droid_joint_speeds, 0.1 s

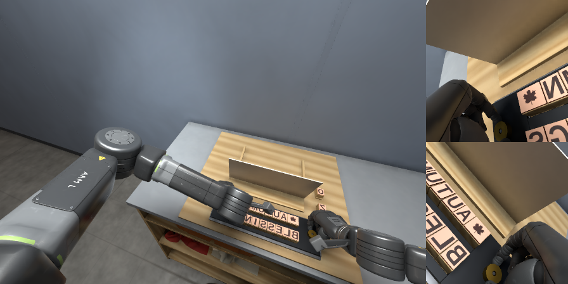R joints 67 78 -108 135 16 -53 82, 319 -280 903, -1 1 -100, 100 7 -1, 9, tips 14 30 124, 16 65 124, 6 44 70, -9 40 63, -21 39 56. L joints 78 11 -111 108 39 -94 106, 388 14 904, -1 21 -98, -100 -6 0, 10, tips 16 -29 124, 15 -66 125, 7 -43 70, -10 -40 62, -21 -39 57. Torso joints 390. Base. Head 7 42. Camera 74 8 1489, 73 9 -67, 12 -99 0

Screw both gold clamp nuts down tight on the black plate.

[-0.25, -0.84, 0.43, -0.03, 0.56, -2.05, 1.69, 1.00, 0.000, 0.000, 0.000, 0.000, 0.000, 0.000, 0.000, 0.001, -0.017, 0.001, -0.003, -0.015, 0.000, 0.000, 0.000, 0.28, 0.54, -0.37, 0.42, -0.58, 1.43, -1.34, 1.00, 0.000, 0.000, 0.000, 0.000, 0.000, 0.000, 0.000, 0.000, 0.000, 0.003, -0.009, -0.007, -0.005, -0.001, -0.016, 0.000, 0.000, 0.000, 0.00, 0.00, 0.00]
